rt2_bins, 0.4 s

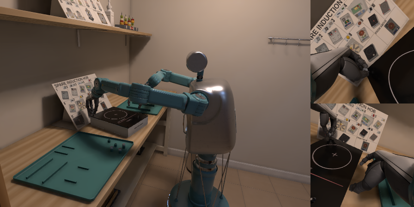R 525 62 104, 8 33 -94, 96 -29 -2, 44, tips 18 1 124, 24 84 125, 5 34 76. L 719 253 93, 0 0 -100, -97 24 0, 8, tips 15 -34 124, 24 -56 125, 6 -57 126. Base. Camera 57 1163 529, 26 -91 -32, -95 -30 6

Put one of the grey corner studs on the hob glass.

0 128 128 128 128 128 128 140 128 128 128 128 128 128 128 128 128 128 128 120 128 128 128 255 128 128 128 128 128 128 128 128 128 128 128 128
